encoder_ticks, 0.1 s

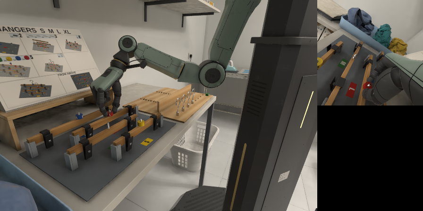R joints -61 9 104 29 -89 -49, 215 478 86, 0 0 -100, -43 90 0, 10, tips 20 35 149, 21 75 151, 8 54 76, -14 51 68. Torso joints 683. Base. Camera -430 551 346, 86 -37 -36, -39 -92 2
1352,2147,3227,2383,1037,1494,10,20,35,149,21,75,151,8,54,76,-14,51,68,683,0,0,2048

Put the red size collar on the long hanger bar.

1352,2147,3227,2383,1037,1495,14,20,32,149,20,79,151,8,53,76,-14,51,68,683,0,0,2048
